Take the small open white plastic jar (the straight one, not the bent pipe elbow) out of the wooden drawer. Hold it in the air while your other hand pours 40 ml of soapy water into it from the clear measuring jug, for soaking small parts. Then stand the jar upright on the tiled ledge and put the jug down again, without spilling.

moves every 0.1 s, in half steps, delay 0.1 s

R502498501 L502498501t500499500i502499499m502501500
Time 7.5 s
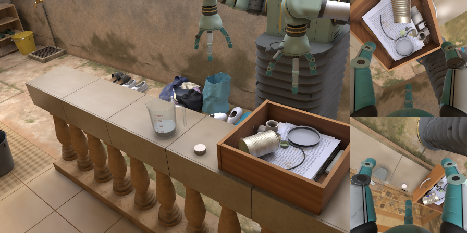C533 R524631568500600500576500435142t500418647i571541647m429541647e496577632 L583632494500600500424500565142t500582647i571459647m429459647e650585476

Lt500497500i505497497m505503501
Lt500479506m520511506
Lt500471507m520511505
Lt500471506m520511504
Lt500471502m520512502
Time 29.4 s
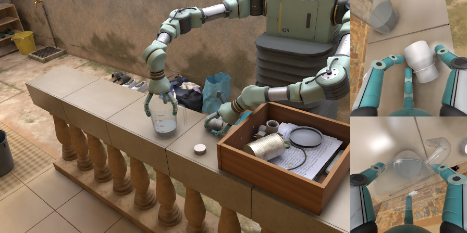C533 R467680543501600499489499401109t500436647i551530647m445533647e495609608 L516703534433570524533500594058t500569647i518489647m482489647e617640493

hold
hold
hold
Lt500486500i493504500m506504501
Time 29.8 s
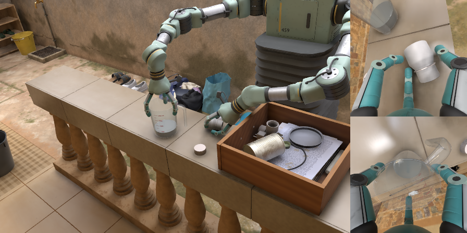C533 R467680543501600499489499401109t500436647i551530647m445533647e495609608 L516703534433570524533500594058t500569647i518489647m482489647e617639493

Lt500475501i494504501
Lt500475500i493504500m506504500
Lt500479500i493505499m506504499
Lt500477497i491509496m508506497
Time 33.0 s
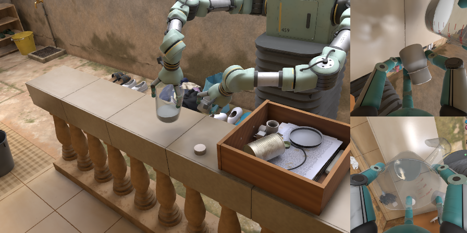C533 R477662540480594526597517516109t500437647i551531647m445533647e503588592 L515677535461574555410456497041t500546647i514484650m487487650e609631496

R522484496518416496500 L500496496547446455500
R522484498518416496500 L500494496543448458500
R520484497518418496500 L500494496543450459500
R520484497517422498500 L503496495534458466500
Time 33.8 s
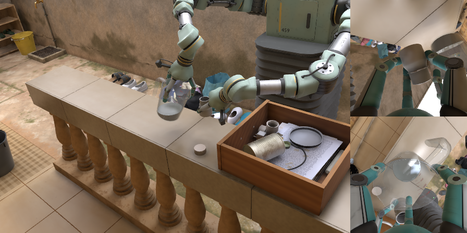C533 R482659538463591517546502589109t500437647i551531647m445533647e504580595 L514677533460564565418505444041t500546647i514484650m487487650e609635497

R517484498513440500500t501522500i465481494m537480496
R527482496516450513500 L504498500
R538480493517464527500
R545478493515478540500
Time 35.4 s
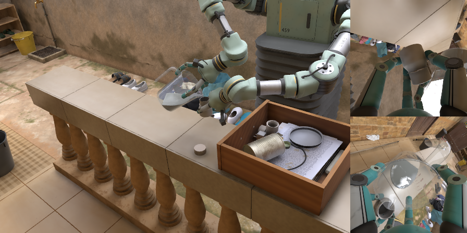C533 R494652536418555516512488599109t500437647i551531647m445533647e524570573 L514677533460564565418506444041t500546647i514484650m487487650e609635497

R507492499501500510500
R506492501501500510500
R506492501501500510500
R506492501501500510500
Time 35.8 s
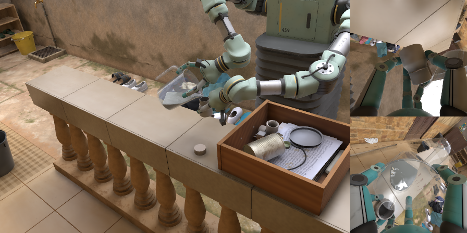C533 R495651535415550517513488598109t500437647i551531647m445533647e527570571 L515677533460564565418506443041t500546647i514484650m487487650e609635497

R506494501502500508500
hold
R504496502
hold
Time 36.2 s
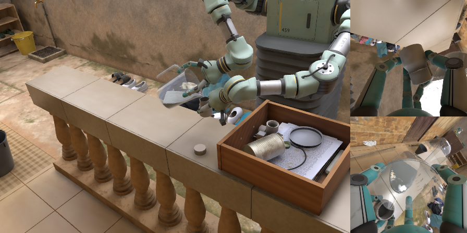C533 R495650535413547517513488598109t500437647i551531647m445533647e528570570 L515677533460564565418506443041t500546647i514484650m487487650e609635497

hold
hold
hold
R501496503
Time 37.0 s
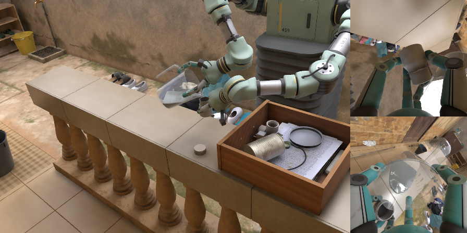C533 R495650535413547517513488598109t500437647i551531647m445533647e528570570 L515677533460564565418506443041t500546647i514484650m487487650e609635497

Rt501521500
R504494502
hold
hold
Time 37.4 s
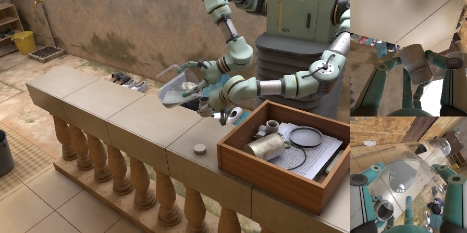C533 R495650535413547517513487598109t500437647i551531647m445533647e528570570 L515677533460564565418506443041t500546647i514484650m487487650e609635497

hold
hold
hold
hold
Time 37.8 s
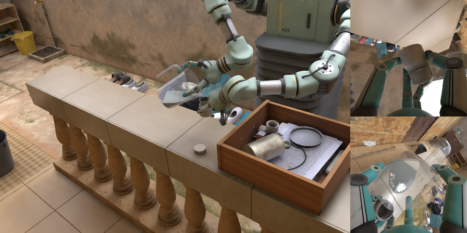C533 R495650535413547517513487598109t500437647i551531647m445533647e528570570 L515677533460564565418506443041t500546647i514484650m487487650e609635497

hold
hold
hold
hold
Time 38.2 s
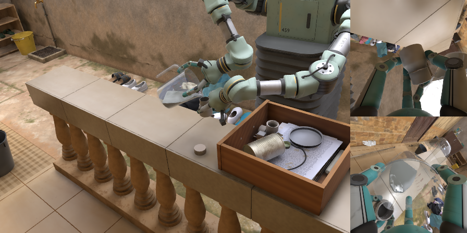C533 R495650535413547517513487598109t500437647i551531647m445533647e528570570 L515677533460564565418506443041t500546647i514484650m487487650e609635497

hold
hold
hold
hold
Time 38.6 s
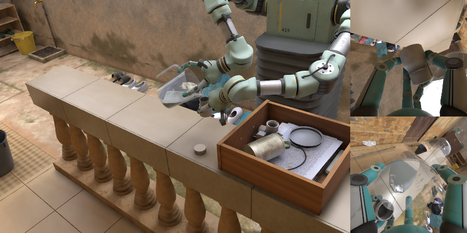C533 R495650535413547517513487598109t500437647i551531647m445533647e528570570 L515677533460564565418506443041t500546647i514484650m487487650e609635497

hold
Rt501521500i464480493m537481496
hold
hold
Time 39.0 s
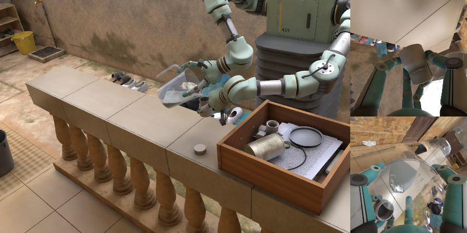C533 R495650535413547517513487598109t500437647i551531647m445533647e528570570 L515677533460564565418506443041t500546647i514484650m487487650e609635497

hold
hold
R501496503499500502500t501521500
R501494503498500504500t501521500
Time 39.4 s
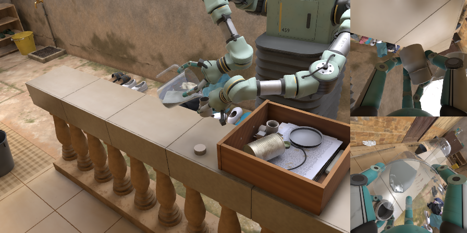C533 R495650535413547517513487598109t500437647i551531647m445533647e528570570 L515677533460564565418506443041t500546647i514484650m487487650e609635497

R503494504t501521500
R504492502499500506500t501521500
R506492501501500507500t501521500
R506492501501500510500t501521500
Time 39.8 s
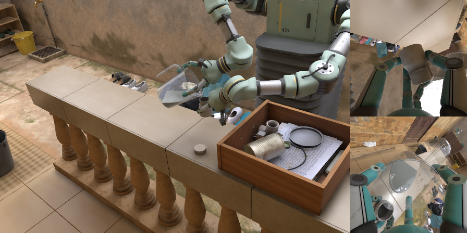C533 R495650536413546517513489598109t500437647i550531647m445533647e529570569 L514677533460564565418506443041t500546647i514484650m487487650e609635497

R507494499501500510500t501521500
R507494499501500510500t501521500
R506494501502500508500t501521500
R506492501502500508500t501521500
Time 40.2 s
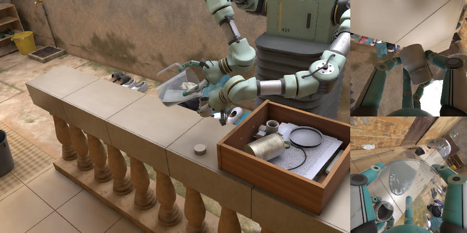C533 R496649535411541517514488598109t500437647i550531647m445533647e531571567 L515677533460564565418506443041t500546647i514484650m487487650e609635497

Rt501521500
R504494502500500504500t501521500
Rt501521500
Rt501521500
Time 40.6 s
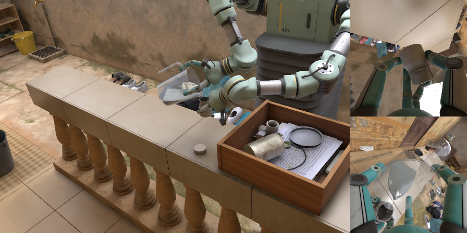C533 R496649535410539518514488598109t500437647i550531647m445533647e533571566 L515677533460564565418506443041t500546647i514484650m487487650e609635497

Rt501521500
Rt501521500
Rt501521500
Rt501521500
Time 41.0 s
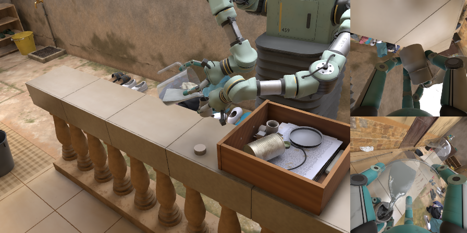C533 R496649535410539518514488598109t500437647i550531647m445533647e533571566 L515677533460564565418506443041t500546647i514484650m487487650e609635497

Rt501521500
Rt501521500m537482496
Rt501521500
Rt501521500
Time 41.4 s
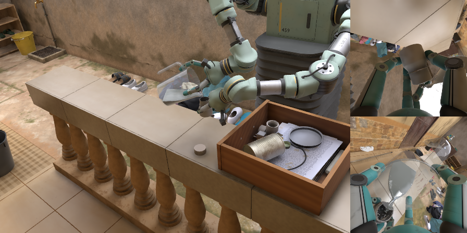C533 R496649535410539518514488598109t500437647i551531647m445533647e533571566 L515677533460564565418506443041t500546647i514484650m487487650e609635497

Rt501521500
Rt501521500i465480493
Rt501521500
Rt501521500
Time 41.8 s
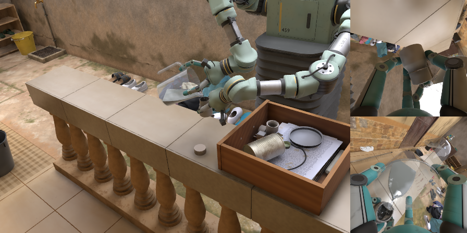C533 R496649535410539518514488598109t500437647i551531647m445533647e533571566 L515677533460564565418506443041t500546647i514484650m487487650e609635497

Rt501521500
Rt501521500
Rt501521500
Rt501521500
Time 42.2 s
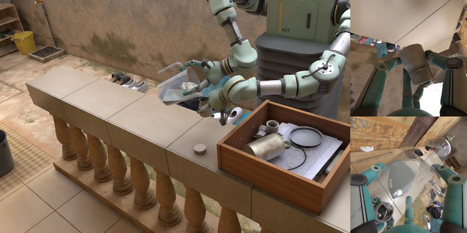C533 R496649535410539518514488598109t500437647i551531647m445533647e533571566 L515677533460564565418506443041t500546647i514484650m487487650e609635497

Rt501521500
Rt501521500
Rt501521500
Rt502521500i465481494
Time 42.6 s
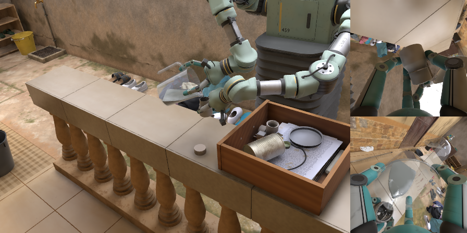C533 R496649535410539518514488598109t500437647i551531647m445533647e533571566 L515677533460564565418506443041t500546647i514484650m487487650e609635497

Rt502521500
Rt502521500
Rt502520500i464480493
Rt502520500
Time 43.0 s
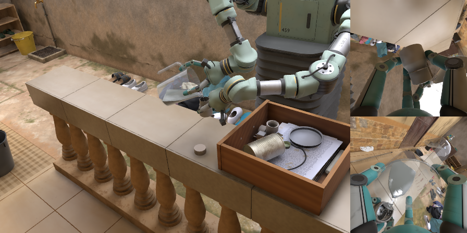C533 R496649535410539518514488598109t500437647i551531647m445533647e533571566 L515677533460564565418506443041t500546647i514484650m487487650e609635497

Rt502520500
Rt502521500
Rt502521500
Rt502521500
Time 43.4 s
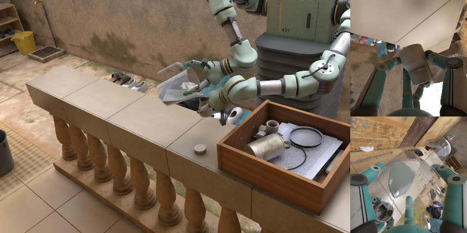C533 R496649535410539518514488598109t500437647i551531647m445533647e533571566 L515677533460564565418506443041t500546647i514484650m487487650e609635497

Rt502520500
Rt502520500
R504496500501500503500t502520500
R504494500502500505500t502521500
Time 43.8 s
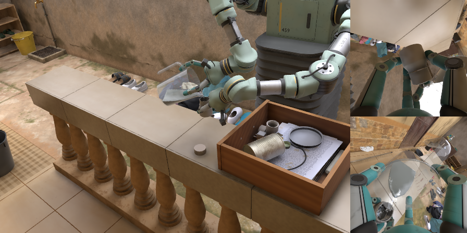C533 R496649535410539518514488598109t500437647i551531647m445533647e533571566 L515677533460564565418506443041t500546647i514484650m487487650e609635497

Rt502521500
R504494500t502520500i464481493
Rt502520500
Rt502520500
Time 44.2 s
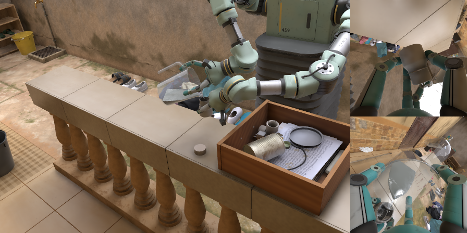C533 R497649535409537518514488598109t500437647i551531647m445533647e534571565 L515677533460564565418506443041t500546647i514484650m487487650e609635497

Rt502520500i464480493
Rt502520500m536482497
Rt502520500
Rt502520500
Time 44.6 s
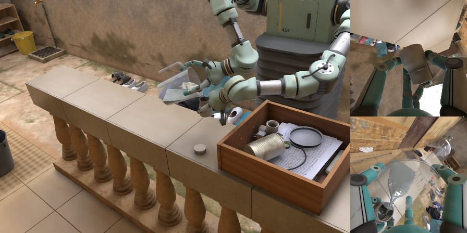C533 R497649535409537518514488598109t500437647i550531647m445533647e534571565 L515677533460564565418506443041t500546647i514484650m487487650e609635497

Rt502520500
Rt502520500
Rt502520500
Rt502520500
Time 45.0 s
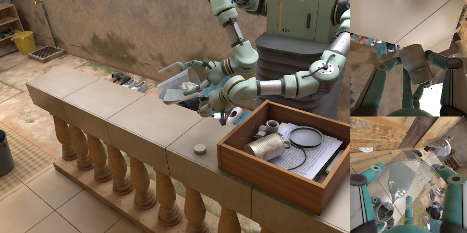C533 R497649535409537518514488598109t500436647i550531647m444533647e534571565 L515677533460564565418506443041t500546647i514484650m487487650e609635497

Rt502520500
Rt502520500
Rt502520500
R503496504t502520500
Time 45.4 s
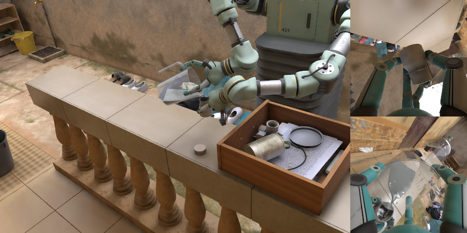C533 R497649535409537518514488598109t500436647i550531647m444533647e534571565 L515677533460564565418506443041t500546647i514484650m487487650e609635497

Rt502520500
Rt502520500
Rt502520500
Rt502520500
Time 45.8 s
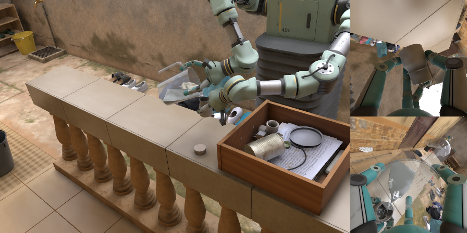C533 R497649535409537518514488598109t500436647i550531647m444533647e534571565 L515677533460564565418506443041t500546647i514484651m487487650e609635497

Rt502520500
Rt502520500
Rt502520500
Rt502520500
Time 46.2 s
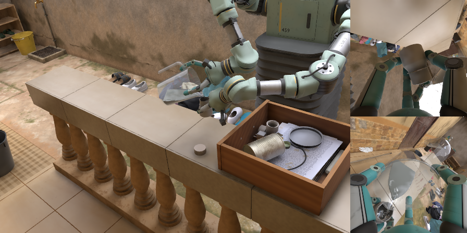C533 R497649535409537518514488598109t500436647i550531647m444533647e534571565 L515677533460564565418506443041t500546647i514484650m487487650e609635497

Rt502520500
Rt502520500
Rt502520500
Rt502520500
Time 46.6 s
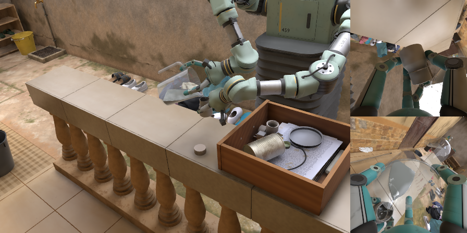C533 R497649535409537518514488598109t500436647i550531647m444533647e534571565 L515677533460564565418506443041t500546647i514484650m487487650e609635497

Rt502520500
Rt502520500
R502494501501500503500t502520500
Rt502520500
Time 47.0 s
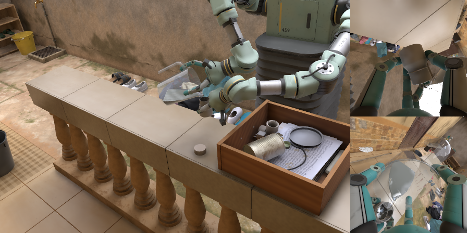C533 R497649535409537518514488598109t500436647i550531647m444533647e534571565 L515677533460564565418506443041t500546647i514484651m487487650e609635497

Rt502520500
Rt502520500
Rt502520500m536483497
Rt502520500
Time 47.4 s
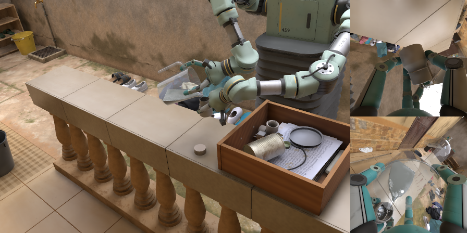C533 R497648535409537518514487598109t500436647i550531647m444533647e534571565 L515677533460564565418506443041t500546647i514484651m487487650e609635497

Rt502520500
Rt502520500
Rt502520500
Rt502520500
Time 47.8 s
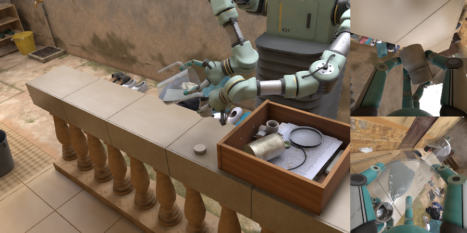C533 R497648535409537518514487598109t500436647i550531647m444533647e534571565 L515677533460564565418506443041t500546647i514484651m487487650e609635497

Rt502520500
Rt502520500
Rt502520500
Rt502520500
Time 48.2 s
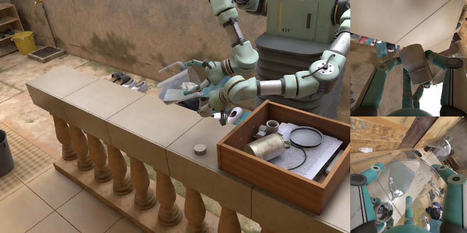C533 R497648535409537518514487598109t500436647i550531647m444533647e534571565 L515677533460564565418506443041t500546647i514484651m487487650e609635497

Rt502520500
Rt502520500
Rt502520500
Rt502520500
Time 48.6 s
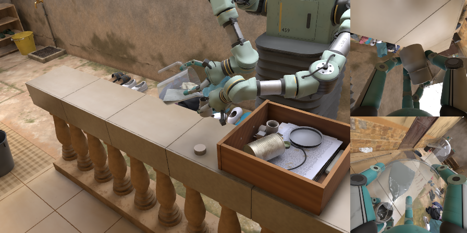C533 R497648535409537518514487598109t500436647i550531647m444533647e534571565 L515677533460564565418506443041t500546647i514484651m487487650e609635497

Rt502520500
Rt502520500
Rt502520500
Rt502520500
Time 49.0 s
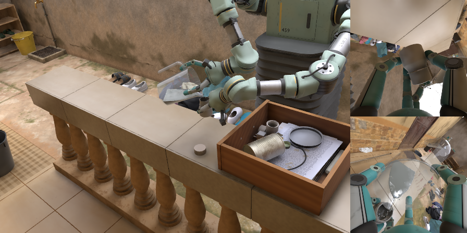C533 R497648535409537518514487598109t500436647i550531647m444533647e534571565 L515677533460564565418506443041t500546647i514484651m487487650e609635497

Rt502520500
Rt502520500
R504496500t502520500
R504496500500500504500t502520500
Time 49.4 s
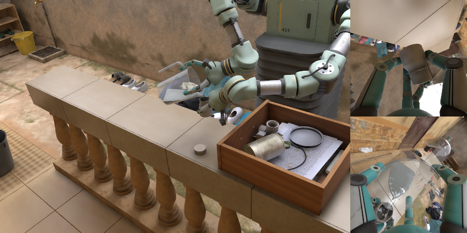C533 R497648535409537518514487598109t500436647i550531647m444533647e534571565 L515677533460564565418506443041t500546647i514484651m487487650e609635497

Rt502520500i465480493
Rt502520500
Rt502520500
Rt502520500
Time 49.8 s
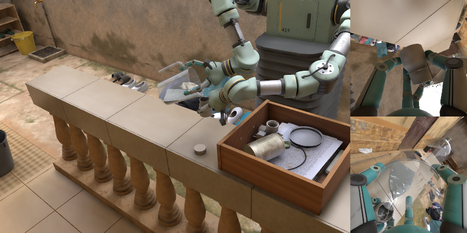C533 R497648535408535518514488598109t500436647i551531647m445533647e535571564 L515677533460564565418506443041t500546647i514484651m487487650e609635497

Rt502520500
Rt502520500
Rt502520500
Rt502520500
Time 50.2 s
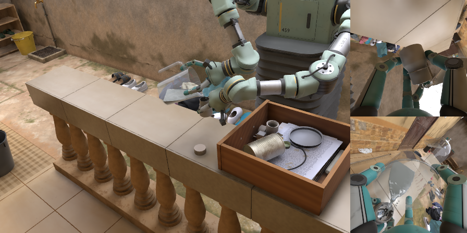C533 R497648535408535518514488598109t500436647i551531647m445533647e535571564 L515677533460564565418506443041t500546647i514484651m487487650e609635497

Rt502520500
Rt502520500
Rt502520500
Rt502520500
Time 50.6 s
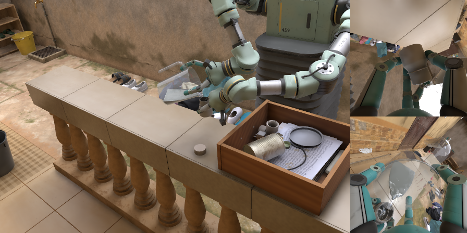C533 R497648535408535518514488598109t500436647i551531647m445533647e535571564 L515677533460564565418506443041t500546647i514484651m487487650e609635497

Rt502520500
Rt502520500
Rt502520500
Rt502520500
